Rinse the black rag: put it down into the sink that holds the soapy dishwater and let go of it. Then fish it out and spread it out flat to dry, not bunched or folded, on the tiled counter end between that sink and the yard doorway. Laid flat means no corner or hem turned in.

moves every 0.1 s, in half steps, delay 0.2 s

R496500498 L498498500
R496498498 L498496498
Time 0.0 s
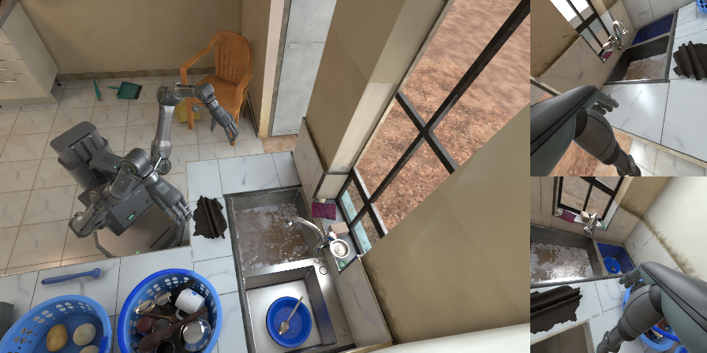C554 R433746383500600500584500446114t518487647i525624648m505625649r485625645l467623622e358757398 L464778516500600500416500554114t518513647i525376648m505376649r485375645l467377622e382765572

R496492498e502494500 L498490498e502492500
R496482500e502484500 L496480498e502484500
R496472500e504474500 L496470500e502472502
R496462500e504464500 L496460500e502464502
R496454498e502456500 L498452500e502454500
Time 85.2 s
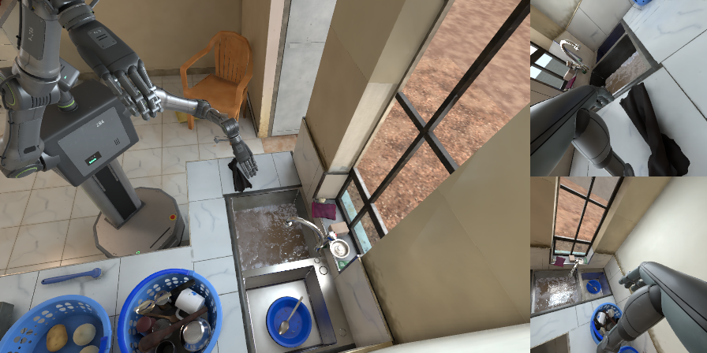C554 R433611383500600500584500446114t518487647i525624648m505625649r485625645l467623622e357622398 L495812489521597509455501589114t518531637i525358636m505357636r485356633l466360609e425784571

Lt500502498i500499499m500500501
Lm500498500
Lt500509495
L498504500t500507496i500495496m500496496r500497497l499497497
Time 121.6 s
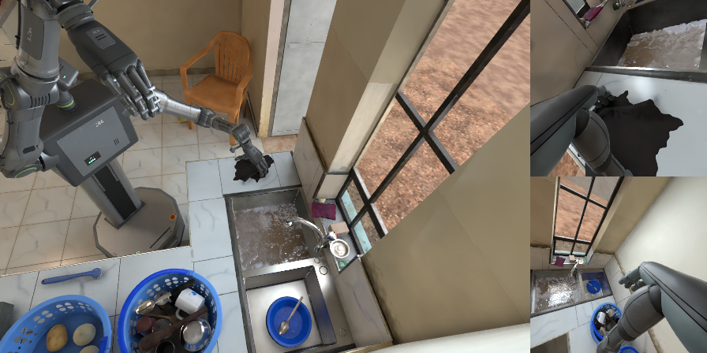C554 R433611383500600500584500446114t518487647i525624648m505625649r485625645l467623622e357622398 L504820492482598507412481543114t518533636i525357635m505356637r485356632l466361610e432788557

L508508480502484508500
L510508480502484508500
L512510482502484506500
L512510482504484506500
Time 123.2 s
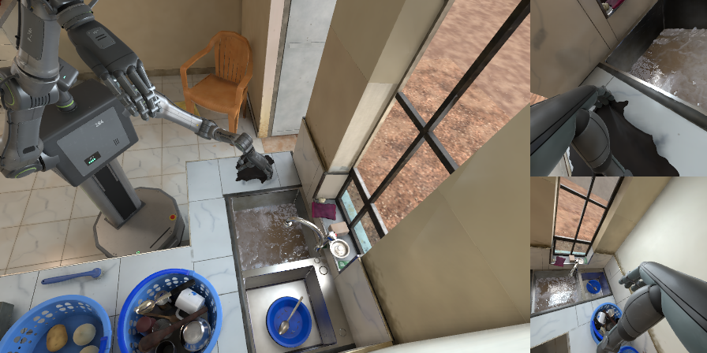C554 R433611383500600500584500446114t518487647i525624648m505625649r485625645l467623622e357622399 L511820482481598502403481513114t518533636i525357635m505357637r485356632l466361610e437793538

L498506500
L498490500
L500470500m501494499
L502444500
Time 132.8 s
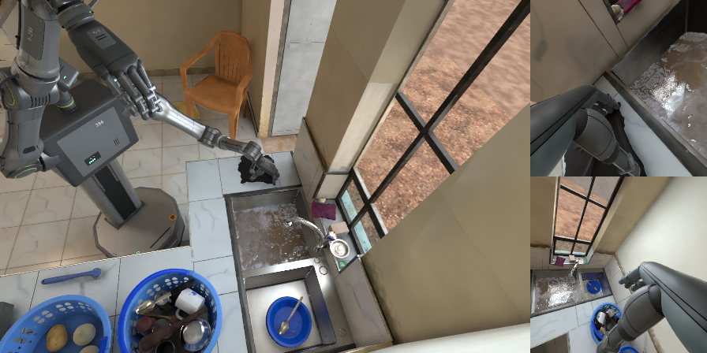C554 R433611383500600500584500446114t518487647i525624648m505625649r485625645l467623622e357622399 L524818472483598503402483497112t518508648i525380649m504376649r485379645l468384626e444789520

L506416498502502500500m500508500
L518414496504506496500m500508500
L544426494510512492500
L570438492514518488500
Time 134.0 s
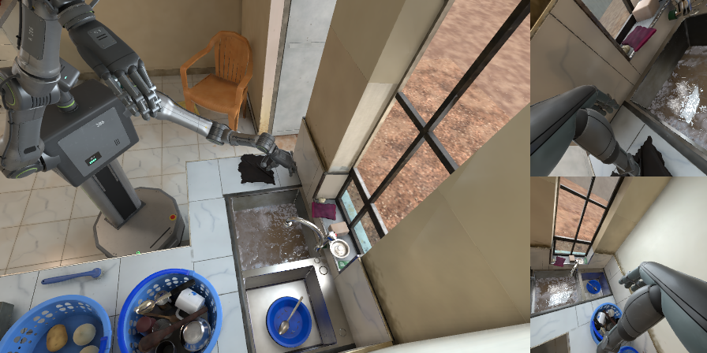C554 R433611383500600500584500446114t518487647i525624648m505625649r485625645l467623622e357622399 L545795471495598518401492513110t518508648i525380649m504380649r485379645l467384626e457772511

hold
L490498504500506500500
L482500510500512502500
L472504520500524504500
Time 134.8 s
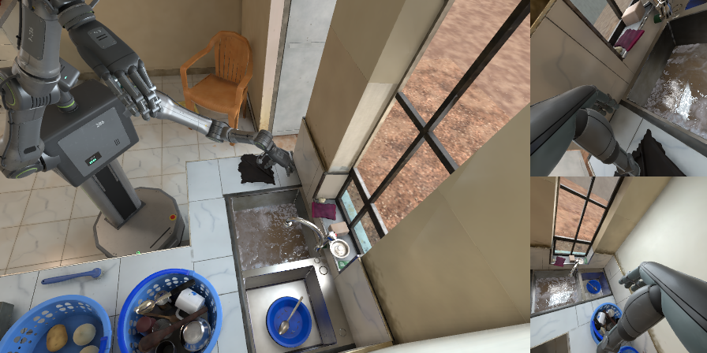C554 R433611383500600500584500446114t518487647i525624648m505625649r485625645l467623622e357622399 L541796474496598519404491527110t518508648i525380649m504380649r485379645l467384626e456774517

L452510534498542508500
L454510534498542508500
L454510534498542508500
L452510536498542508500
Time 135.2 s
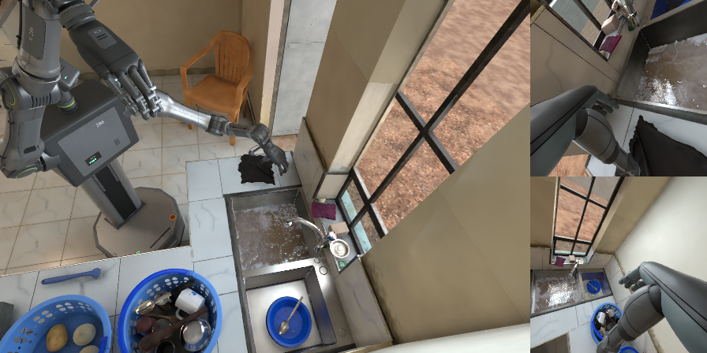C554 R433611383500600500584500446114t518487647i525624648m505625649r485625645l467623622e357622399 L534798480497598519414488549110t518508648i525380649m504380649r485379645l467384626e453776529

L452510536500542508500
L452510536498542508500
L454510536498542508500
L454510536498542508500
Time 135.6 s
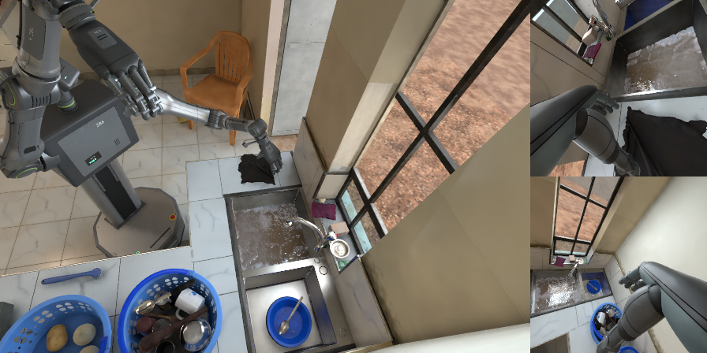C554 R433611383500600500584500446114t518487647i525624648m505625649r485625645l467623622e357622399 L526800486498598520429485569110t518508648i525380649m504380649r485379645l467384626e450775541

L454510534498542508500
L452510534498542508500
L452512536500542508500
L454512536500542508500
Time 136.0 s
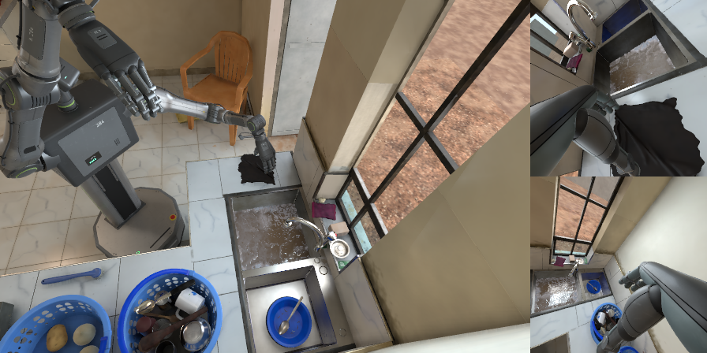C554 R433611383500600500584500446114t518487647i525624648m505625649r485625645l467623622e357622399 L519803491499598519449483584110t518508648i525380649m504380649r485379645l467384626e447774551

L456512534500540508500
L464514528498534508500
L470518522498526506500
L476526516500518504500
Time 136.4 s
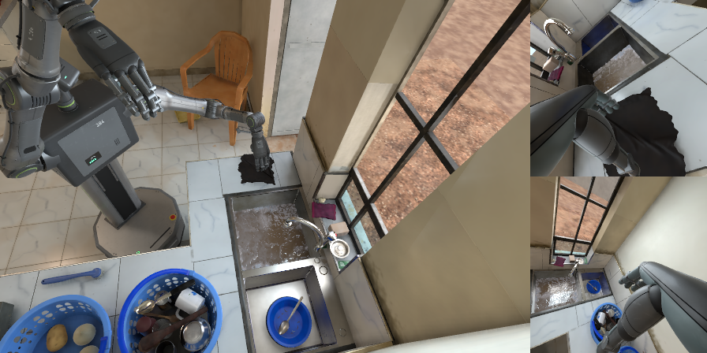C554 R433611383500600500584500446114t518487647i525624648m505625649r485625645l467623622e357622398 L512805497499598519471481594110t518508648i525380649m504380649r485379645l467384626e444772559

L482532512500514504500
L488538508
L492540504
L496540500
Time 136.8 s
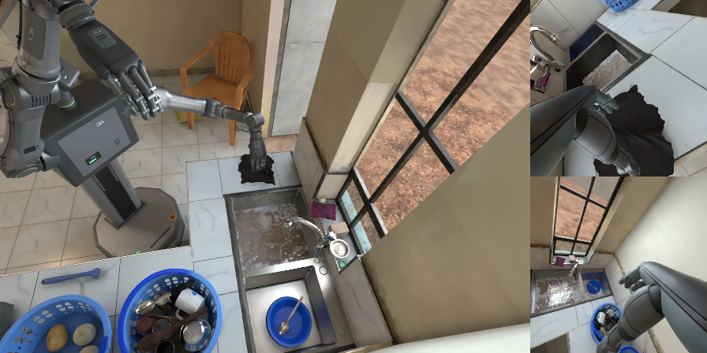C554 R433611383500600500584500446114t518487647i525624648m505625649r485625645l467623622e357622398 L508810500499598519482481597110t518508648i525380649m504380649r485379645l467384626e442773562

L498536500
L498524500
hold
hold
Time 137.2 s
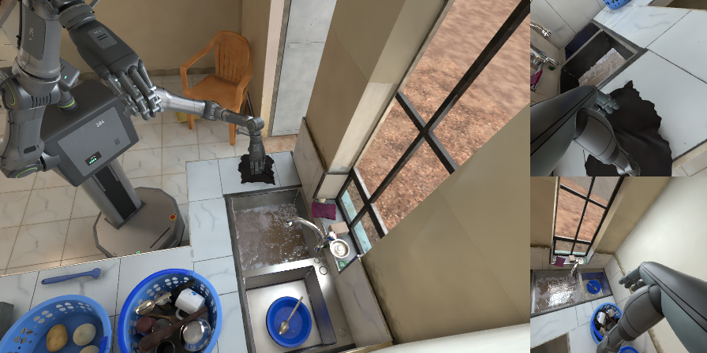C554 R433611383500600500584500446114t518487647i525624648m505625649r485625645l467623622e357622398 L508817500498598519483481597110t518508648i525380649m504380649r485379645l467384626e440776560

hold
hold
L496500500
L496504500
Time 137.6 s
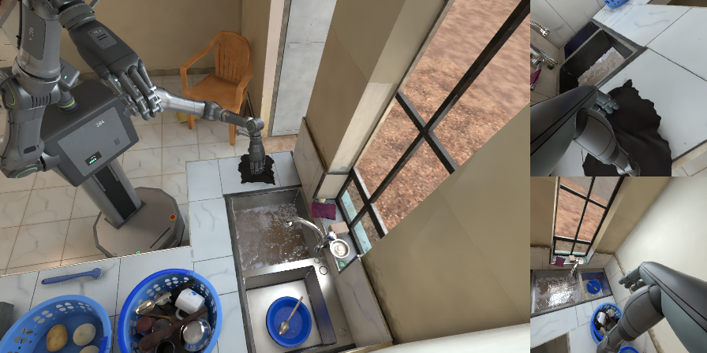C554 R433611383500600500584500446114t518487647i525624648m505625649r485625645l467623622e357622398 L508818500498598519483481597110t518508648i525380649m504380649r485379645l467384626e440777560

L496506500
L498508500
L498510500
Lm501500500
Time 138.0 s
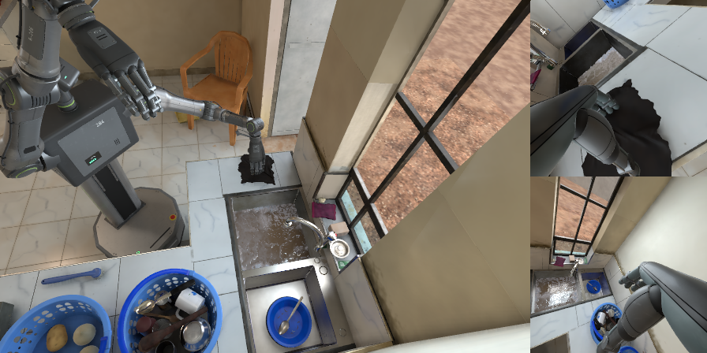C554 R433611383500600500584500446114t518487647i525624648m505625649r485625645l467623622e357622398 L508818500499598519483481597110t518508648i525380649m504380649r485379645l467384626e439778560

hold
Lm501499501
Lm501498501
hold
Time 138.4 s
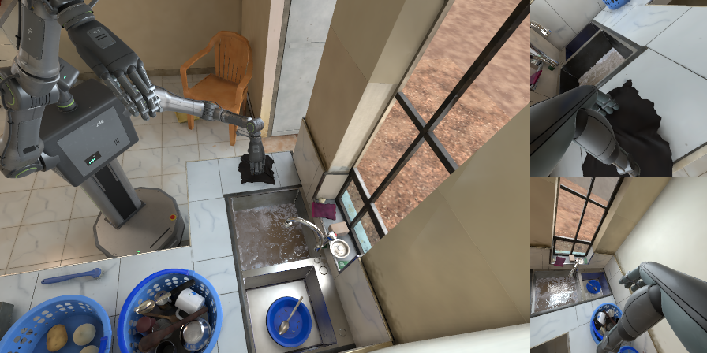C554 R433611383500600500584500446114t518487647i525624648m505625649r485625645l467623622e357622398 L508819500499598518483483597109t518508648i525381649m505382648r485379645l467384626e439778560

L496506504
L494506516m500497501
L492506532
L490506548
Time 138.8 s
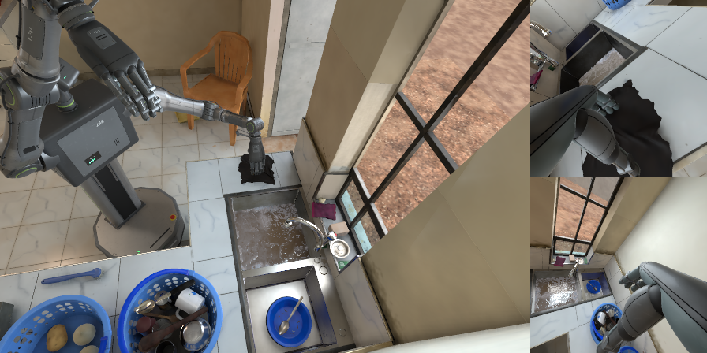C554 R433611383500600500584500446114t518487647i525624648m505625649r485625645l467623622e357622399 L508819500499599517483483597110t518508648i525381649m505381649r485379645l467384626e439778561

L488508558
L488508562m501506502
L488506564506500502500m501509502
L488506564m501511503
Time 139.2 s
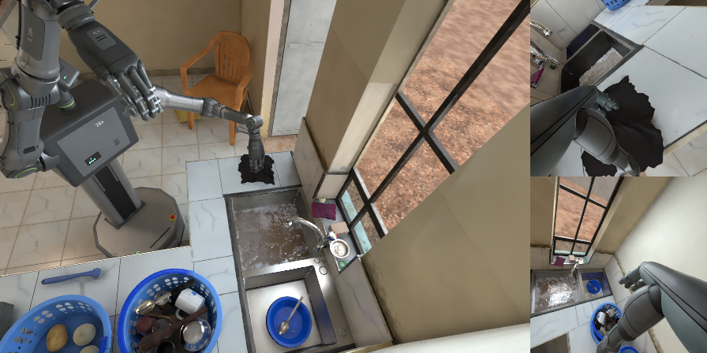C554 R433611383500600500584500446114t518487647i525624648m505625649r485625645l467623622e357622398 L507819507500599517483484597114t518508648i525380649m505372648r485379645l467384626e437775566

L488508562m500513502
R494502498 L488508560m500513502
L490508552m500513502
L492506538m500512502
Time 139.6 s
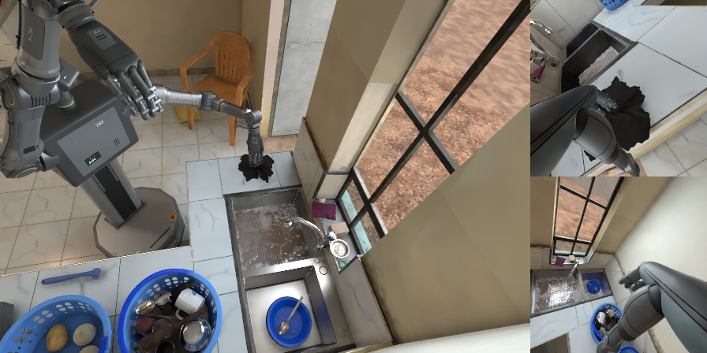C554 R433611383500600500584500446114t518487647i525624648m505625649r485625645l467623622e357622399 L506819516500599516484484597112t518508648i525380649m505376649r485379645l467384626e434771574

L494506522
Lm500509501
hold
Lm500507501
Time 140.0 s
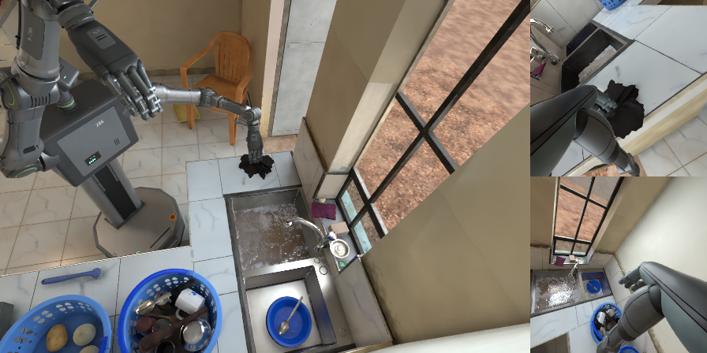C554 R433611383500600500584500446114t518487647i525624648m505625649r485625645l467623622e357622398 L505819521500599517484484597110t518508648i525380649m505381649r485379645l467384626e432768579

Lm500506501
hold
L498490502502500500500m500505501
L498476504504500502500
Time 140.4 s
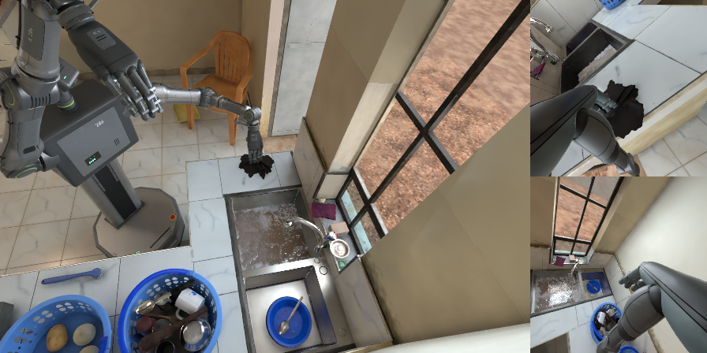C554 R433611383500600500584500446114t518487647i525624648m505625649r485625645l467623622e357622398 L505819521500599517484483597109t518508648i525380649m505382649r485379645l467384626e432768579

L498452504m500503501
L498426500
L506412492502496500500m500497500
L522410476500492498500m500495499
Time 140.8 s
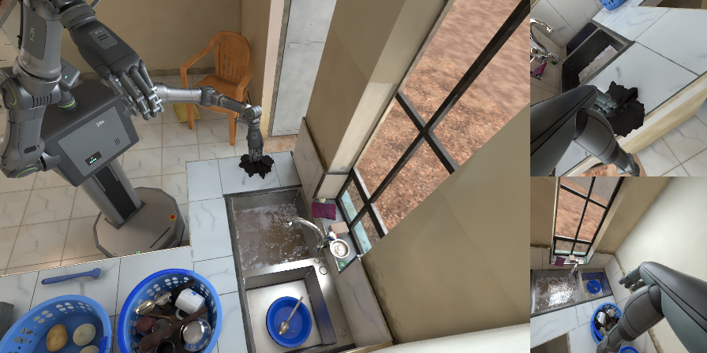C554 R433611384499600500584500446114t518487647i525624648m505625649r485625645l467623622e357622398 L505814522499598518484482597107t518508648i525380649m505386650r485379645l467383626e433766580

R494502500 L546426456498486498500m500495499
L572448436496480498500
L592466420494476498500
L602474412494472496500
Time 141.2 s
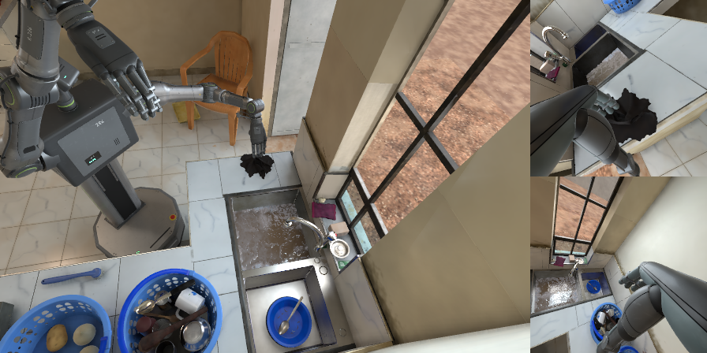C554 R433611383500600500584500446114t518487647i525624648m505625649r485625645l467623622e357622398 L510801518499598518479482596110t518508648i525380649m505381650r485379645l467383626e438759579

R492502498 L600476410494472494500
L594478414496474494500
L578480428496478494500
L560484444498482494500
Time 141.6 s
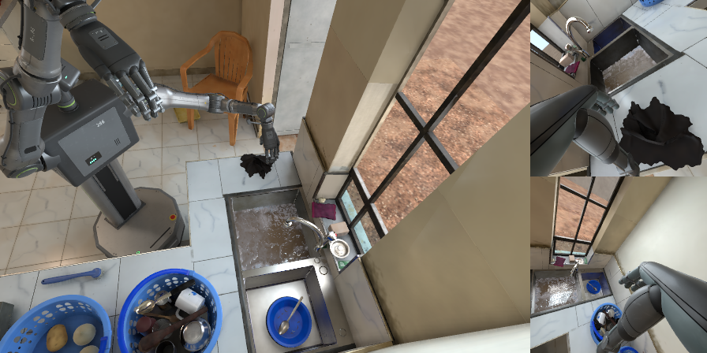C554 R434611383500600500584500446114t518487647i525624648m505625649r485625645l467623622e357622398 L527797503497599514464486592110t518508648i525380649m505381649r485379645l467383626e449763560

R492502500 L540490464498488496500
hold
hold
hold
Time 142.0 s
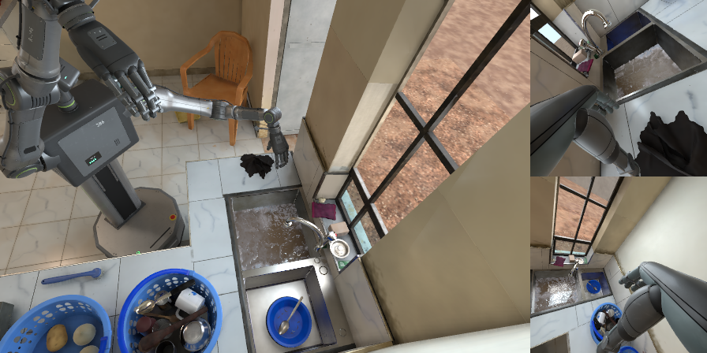C554 R433611383500600500584500446114t518487647i525624648m505625649r485625645l467623622e357622398 L537795494497599512455488588110t518508648i525380649m505381649r485379645l467383626e456762546

hold
hold
L486500502502504500500
L474504504504512500500
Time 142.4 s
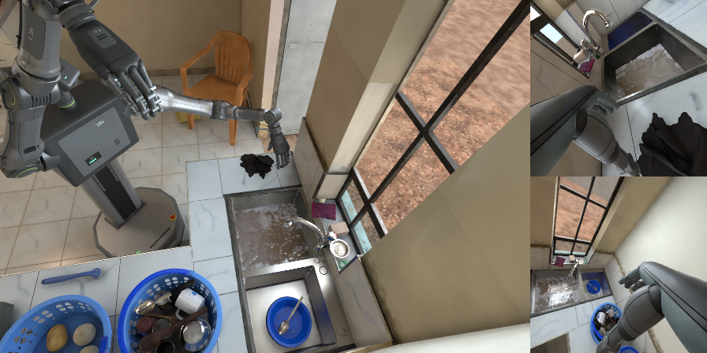C554 R433611383500600500584500446114t518487647i525624648m505625649r485625645l467623622e357622399 L538795494498599512454489588110t518508648i525380649m505381649r485379645l467383626e457762545

L454510510506520502500
L440514514510528502500
L428516518512532504500
L422520518512536504500
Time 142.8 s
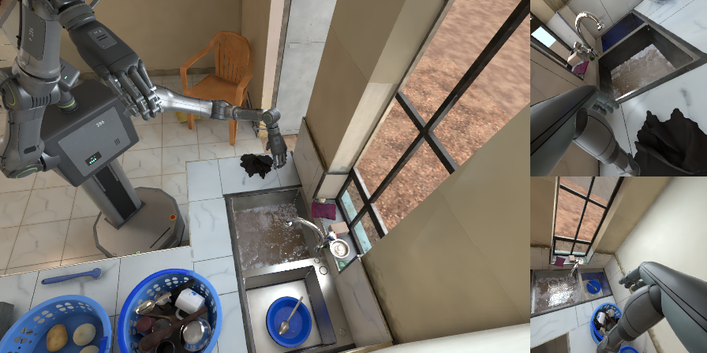C554 R433611383500600500584500446114t518487647i525624648m505625649r485625645l467623622e357622398 L533796495498599514461486591110t518508648i525380649m505381649r485379645l467383625e455763546

L420520518512538504500
L420522518512538506500
L424520518512536506500
L430522518512532506500
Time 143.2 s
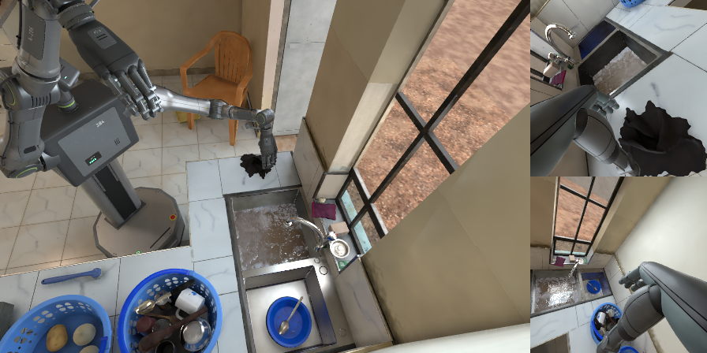C554 R433611383500600500584500446114t518487647i525624648m505625649r485625645l467623622e357622398 L521800498501598522481479596110t518508648i525380649m505381649r485379645l467383625e451767552

L442524514510526504500
L454528510508520504500
L468532506504514502500
L480536504504510502500
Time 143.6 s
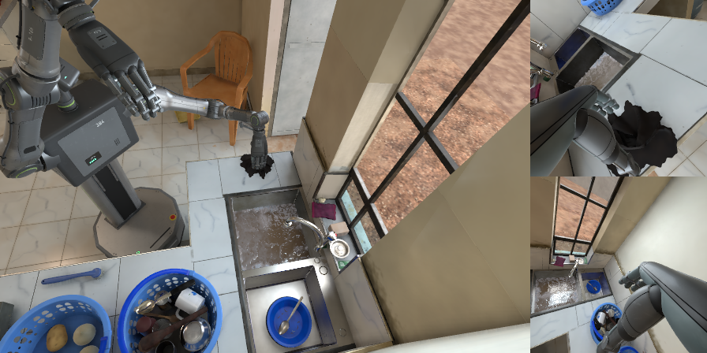C554 R433611383500600500584500446114t518487647i525624648m505625649r485625645l467623622e357622398 L510804501503596528499473596110t518508648i525380649m505381649r485379645l467383625e447770556

L488538502
L494540500
L496536500500500500500
L496534500
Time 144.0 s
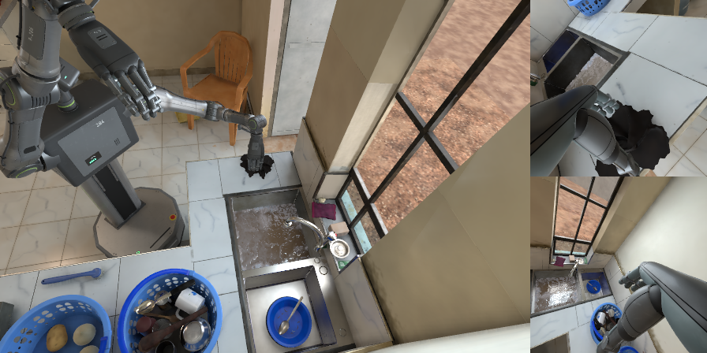C554 R433611383500600500584500446114t518487647i525624648m505625649r485625645l467623622e357622398 L507811502504596529504471595110t518508648i525380649m505381649r485379645l467382625e445774556

L498522500
hold
hold
hold
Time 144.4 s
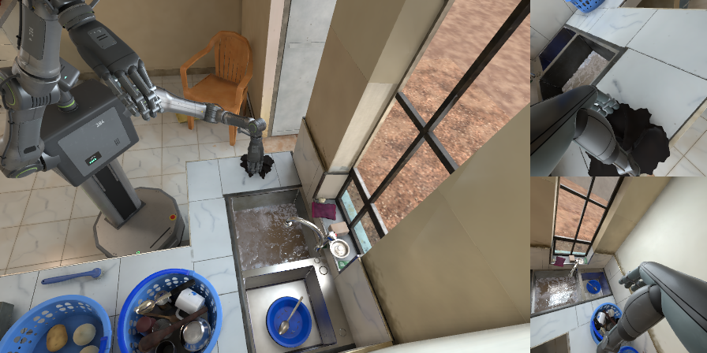C554 R433611383500600500584500446114t518487647i525624648m505625649r485625645l467623622e357622398 L507816502504596529504471596110t518508648i525380649m505381649r485379645l467382625e443777555

L496498500
L496500500
L496504500
L498506500
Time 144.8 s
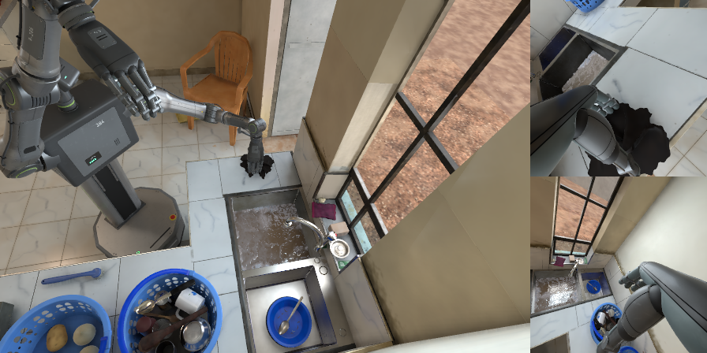C554 R433611383500600500584500446114t518487647i525624648m505625649r485625645l467623622e357622398 L507816502504596529504471596110t518508648i525380649m505381649r485379645l467382625e443777555

L498508500m500499500
hold
Lm500498500
hold
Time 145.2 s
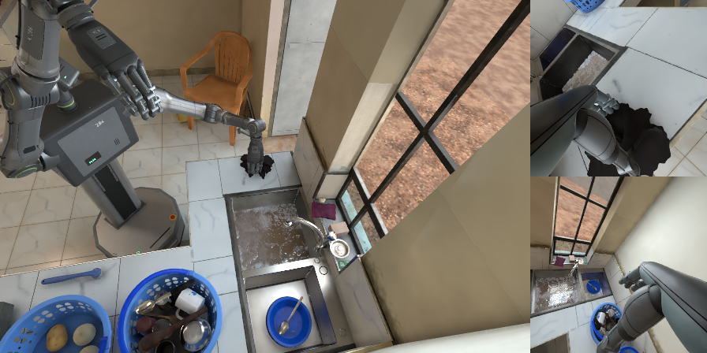C554 R433611383500600500584500446114t518487647i525624648m505625649r485625645l467623622e357622398 L507817502504596528504471596109t518508648i525381649m505382649r485379645l467382625e442777555

Lm500497500
hold
Lm500496500
L496506498504502500500
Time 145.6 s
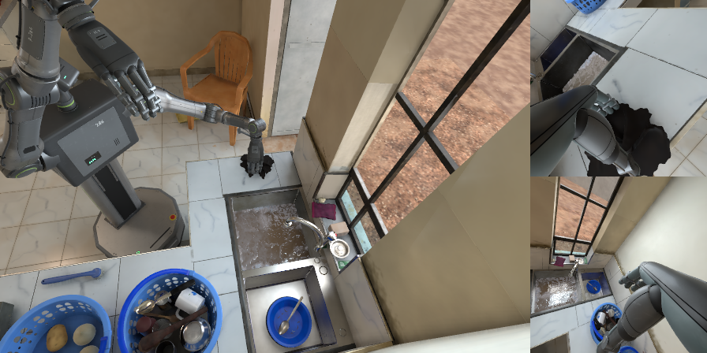C554 R433611383500600500584500446114t518487647i525624648m505625649r485625645l467623622e357622398 L507817502504596528504472596109t518508648i525381649m505382649r485379645l467382625e442777555

L494506492504508500500
L492506484504514500500m500495500
L490508476504520502500
L488508472506526502500i501497499m500494500
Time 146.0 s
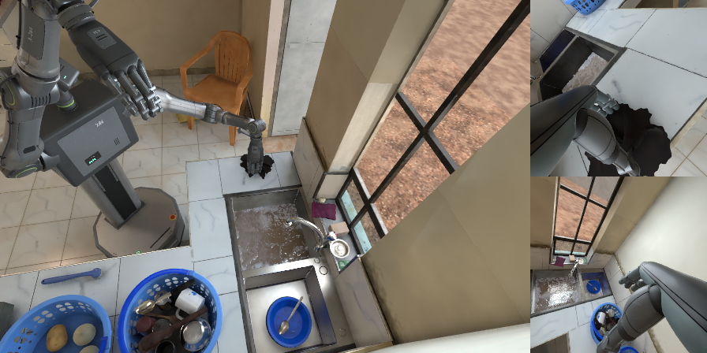C554 R433611383500600500584500446114t518487647i525624648m505625649r485625645l467623622e357622398 L507817502505596528506472596108t518508648i524382650m504382649r485379645l467382625e442778555

L486508470506528502500i501496499
L486508468506528502500
L486508468504528502500i502495499m501493500
L484508468504528502500m501492500
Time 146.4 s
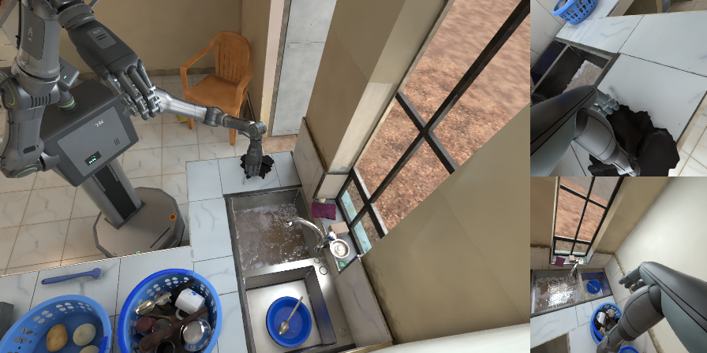C554 R433611383500600500584500446114t518487647i525624648m505625649r485625645l467623622e357622398 L506817497508596527520471594108t518508648i524383650m504382649r485379645l467382625e444779550

L484508468504528500500i502495499
L484508466506530500500
L484508466506530500500i501496498m501491499
L486510466506528502500
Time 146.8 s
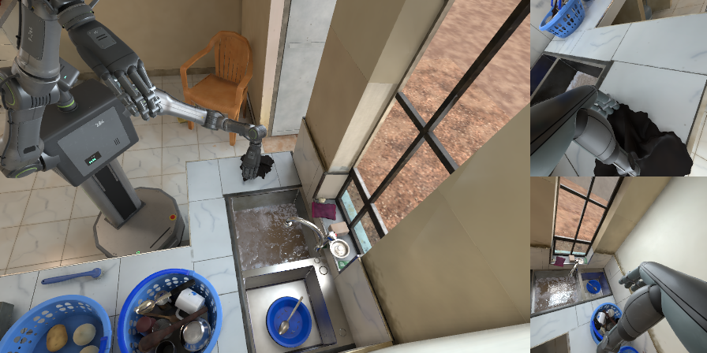C554 R433611383500600500584500446114t518487647i525624648m505625649r485625645l467623622e357622398 L505817492512596526534472590109t518508648i525380650m504382649r485379645l467382625e445781545

L484510464504528502500m501490499
L486508468504526500500
L486508472504522500500
L490508480504516500500i500497500m501489500
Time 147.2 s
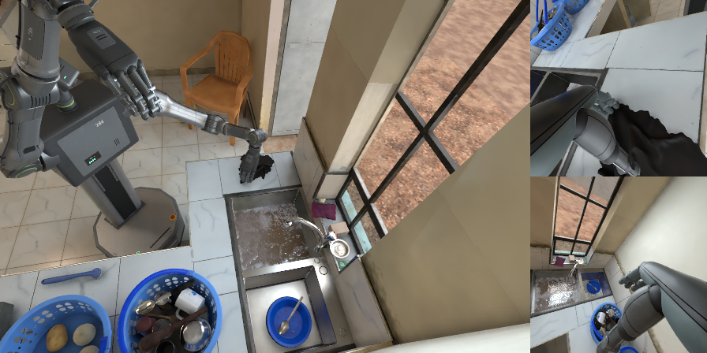C554 R433611383500600500584500446114t518487647i525624648m505625649r485625645l467623622e357622398 L503817486516596524548471583110t518508648i526380648m505383649r485379645l467382625e446782538

Lm501488500
Li499498500
Lm500488499
Li499500500
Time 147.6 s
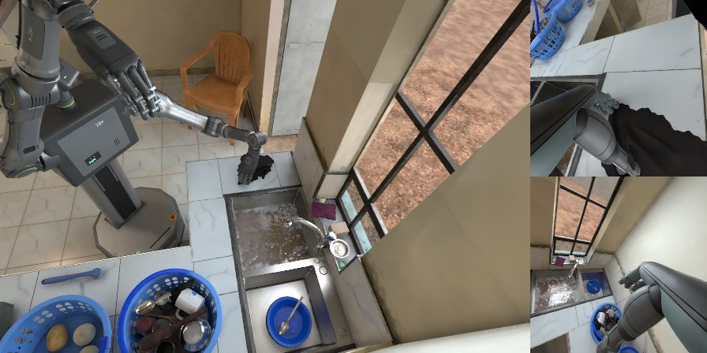C554 R433611383500600500584500446114t518487647i525624648m505625649r485625645l467623622e357622398 L502817484518596522555471578110t518508648i526378649m506382649r485379645l467382625e447783534

Lm499487499
hold
L496508490i500501500m499486499
L498508482
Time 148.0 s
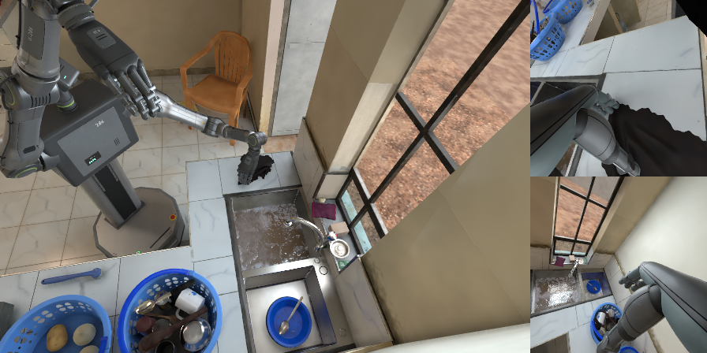C554 R433611383500600500584500446114t518487647i525624648m505625649r485625645l467623622e357622399 L502817483518596522555471578110t518508648i525379649m505382649r485379645l467382625e447783534

L498508482
L498508488504500498500m499486499
Lm498486499
Li500501500
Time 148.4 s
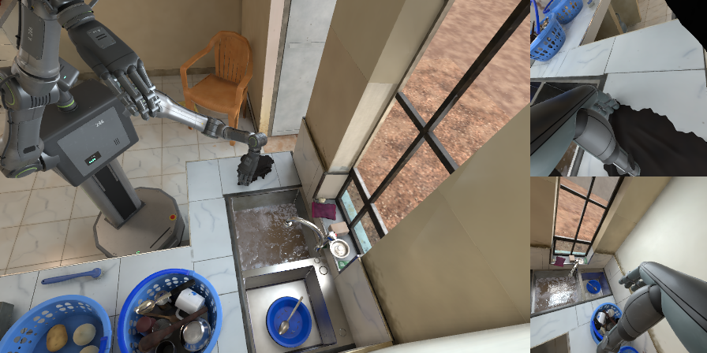C554 R433611383500600500584500446114t518487647i525624648m505625649r485625645l467623622e357622398 L502817482517596522556472578110t518508648i525380649m506382649r485379645l467382625e447783532

Lm497485499
hold
L498490498502500500500
L498478496504500498500i500499500m497485498
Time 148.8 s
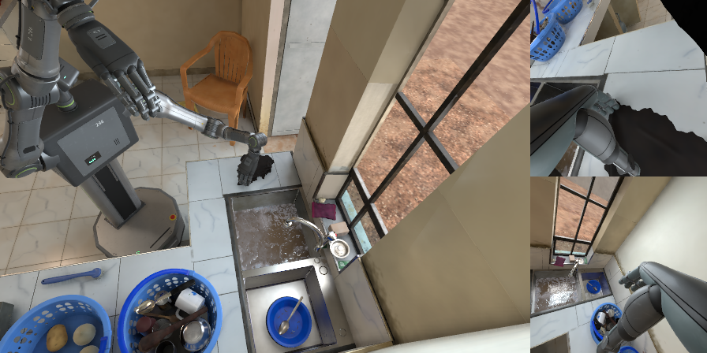C554 R433611383500600500584500446114t518487647i525624648m505625649r485625645l467623622e357622398 L502817481518596523556471578110t518508648i525381649m506381649r485379645l467382625e447783531

L496456496504498494500
L494430496500498486500m500501500
L500416500498492488500m501511501
L514420502498480500500m502512501
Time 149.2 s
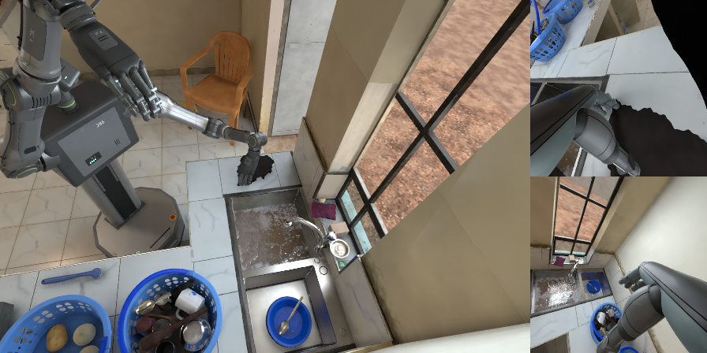C554 R434611383500600500584500446114t518487647i525624648m505625649r485625645l467623622e357622398 L503813481519595524555470578114t518508648i525380649m503367647r485379645l467382625e448782531

L532442502498468508500m501509501
L544466502496460508500
L548482502494456504500
L548488504494452500500
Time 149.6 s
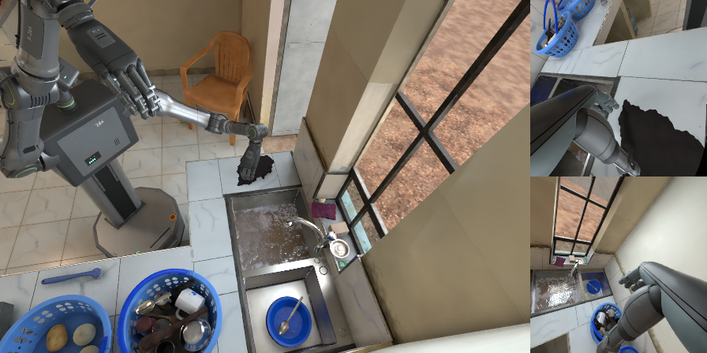C554 R433611384500600500584500446114t518487647i525624648m505625649r485625645l467623622e357622399 L506801481517596524545471584111t518508648i525380649m505379649r485379645l467382625e452776533

L546488504494452498500
L546490506494452496500
L546492506494452496500
L548492506494452496500
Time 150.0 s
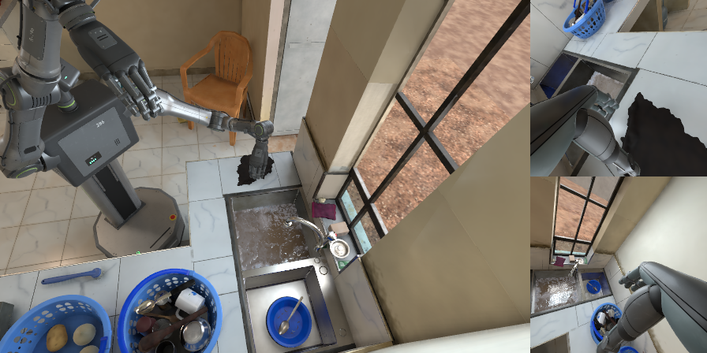C554 R433611383500600500584500446114t518487647i525624648m505625649r485625645l467623622e357622399 L514799482509596525521474594110t518508648i525380649m504380649r485379645l467382625e454772534

L548492504494452496500
L548492504494452496500
L546492504494452496500
L546492504494452496500
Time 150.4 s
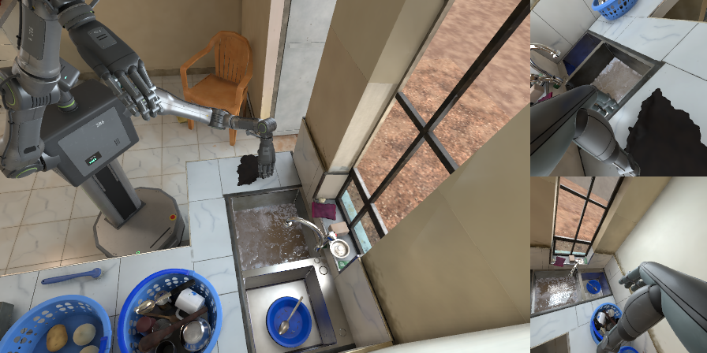C554 R433611383500600500584500446114t518487647i525624648m505625649r485625645l467623622e357622399 L522799483503597523493477597110t518508648i525380649m504380649r485379645l467382625e456769536

L546490504494452496500
L548492506494452496500
L546492506494454496500
L544492506494456496500
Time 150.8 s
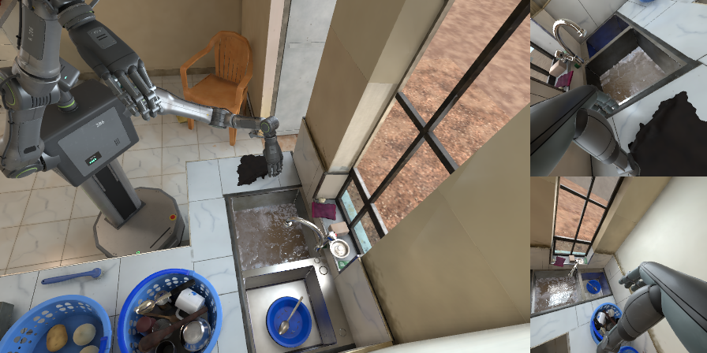C554 R433611383500600500584500446114t518487647i525624648m505625649r485625645l467623622e357622399 L530798483498598520466480592110t518508648i525380649m504380649r485379645l467382625e457767536

L536492504494464496500
L528492502496472496500
L516494502498482496500
hold
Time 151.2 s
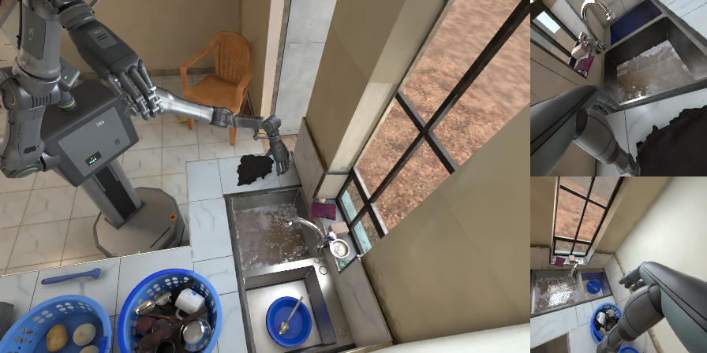C554 R433611383500600500584500446114t518487647i525624648m505625649r485625645l467623622e357622399 L537797484495599516445484582110t518508648i525380649m504380649r485379645l467382625e458766535

L500498500500496498500
hold
hold
hold
